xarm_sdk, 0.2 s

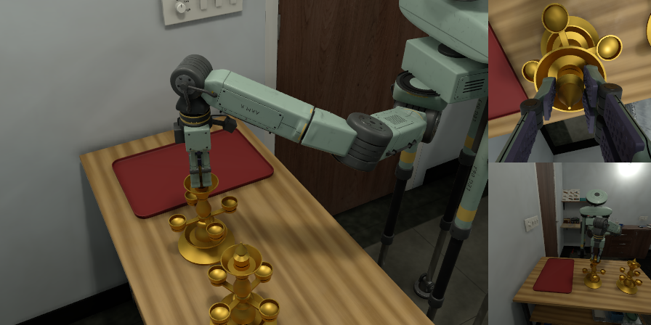R 808 32 228, 0 -1 -100, 17 99 -1, 28. Base. Camera 977 889 915, -24 -76 -60, -95 32 -2
arm.set_servo_cartesian([808.4, 31.6, 227.6, -179.5, 0.2, 170.3])
arm.set_gripper_position(200)
base.move(0.0, 0.0, 0.0)

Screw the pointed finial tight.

arm.set_servo_cartesian([807.8, 32.5, 226.7, -179.5, 0.1, 170.4])
arm.set_gripper_position(124)
